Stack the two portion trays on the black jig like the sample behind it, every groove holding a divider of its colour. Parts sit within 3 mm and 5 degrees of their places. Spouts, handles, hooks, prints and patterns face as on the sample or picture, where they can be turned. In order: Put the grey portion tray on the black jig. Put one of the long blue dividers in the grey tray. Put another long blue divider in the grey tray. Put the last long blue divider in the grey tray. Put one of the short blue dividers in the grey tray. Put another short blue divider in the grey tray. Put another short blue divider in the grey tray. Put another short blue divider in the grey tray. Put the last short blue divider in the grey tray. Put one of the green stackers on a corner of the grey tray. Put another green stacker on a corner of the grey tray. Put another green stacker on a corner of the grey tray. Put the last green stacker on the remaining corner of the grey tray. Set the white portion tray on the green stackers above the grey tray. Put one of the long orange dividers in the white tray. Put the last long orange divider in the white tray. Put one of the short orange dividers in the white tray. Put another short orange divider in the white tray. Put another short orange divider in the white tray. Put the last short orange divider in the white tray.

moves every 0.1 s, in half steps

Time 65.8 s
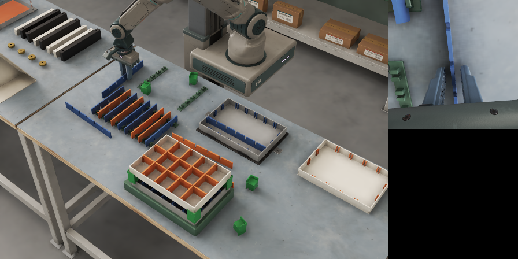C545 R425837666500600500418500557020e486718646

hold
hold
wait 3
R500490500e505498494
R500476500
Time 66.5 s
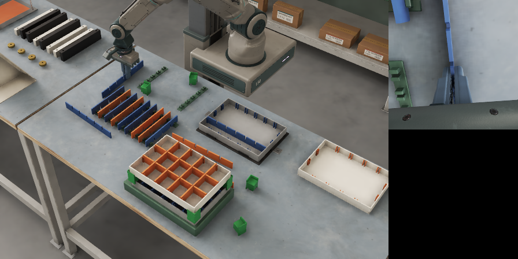C545 R425837666500600500418500557003e486718645

R502456496
R508442493500496500500
R525440482498490499500
R544446471498484499500
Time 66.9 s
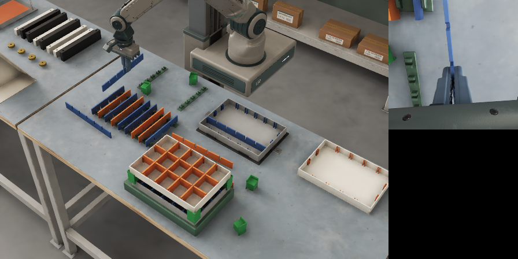C545 R426828665500600500417500555003e493712646

R566462455499474497500
R579478444501468498500
R587490437501464498500
R589492438498464499500
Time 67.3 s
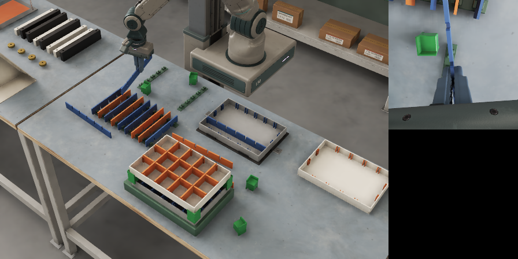C545 R443821654500600500406500535003e507703647

R589492438498464499500
R589492436498464499500
R590492434499464497500
R589492436499464497500
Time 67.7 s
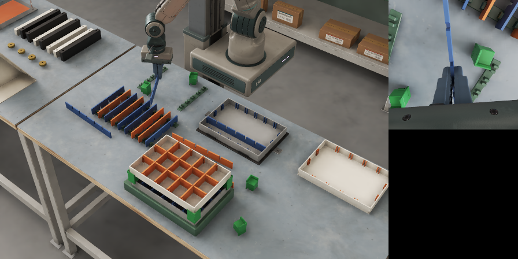C545 R462819641501600499400501510003e520696651

R589492438496464498500
R589492436496464498500
R589492436498464499500
R589492436498464499500
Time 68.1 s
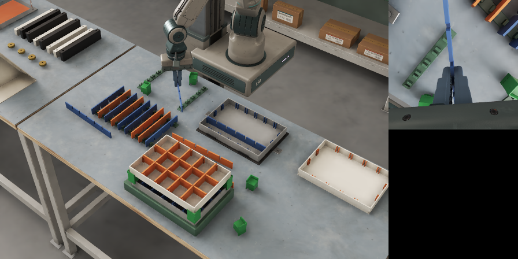C545 R478818630502600498401502487003e531692655

R589492438498466499500
R589492438498466499500
R589492436498464499500
R589492436496464498500
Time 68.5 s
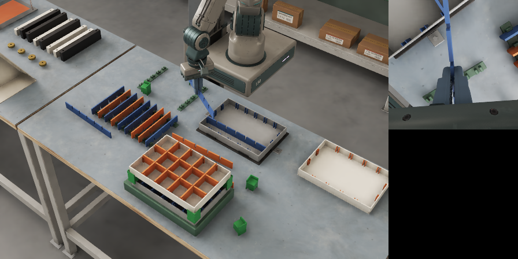C545 R499816616503600498409502459003e538690658

R588490435496464498500
R588490435498464499500
R589492436498464499500
R588494439498466499500
